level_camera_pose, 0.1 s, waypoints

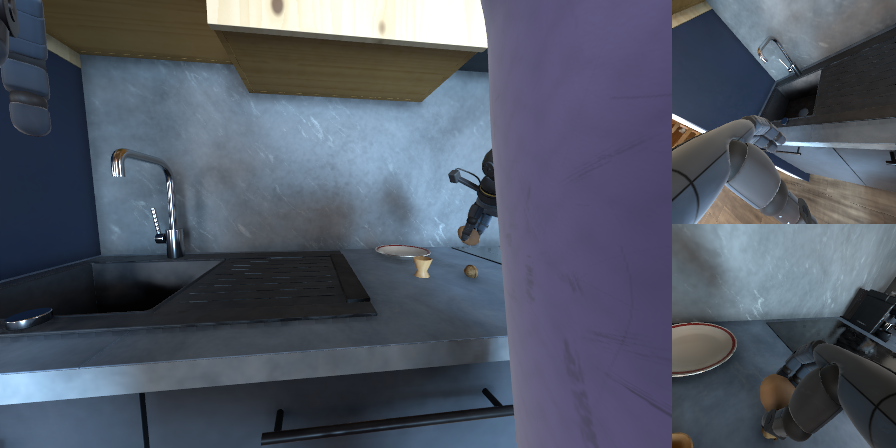R 339 82 561, -24 93 29, 75 -1 67, 36, tips 17 13 106, 26 64 107, 7 64 107. L -159 -56 109, 0 100 -1, 78 -1 -62, 83, tips 17 11 104, 26 -92 107, 7 -92 107. Head -52 6. Camera 193, 0 10 99, 100 0 0
R585521390476593529575499567036t500500500i500500500m500500500 L460486277500600499578499438083t500500500i500500500m500500500 E500500

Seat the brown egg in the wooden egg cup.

R577521391462581544575499567021t501511499i500493498m500495499 L460486277500600500578500438083 E499500
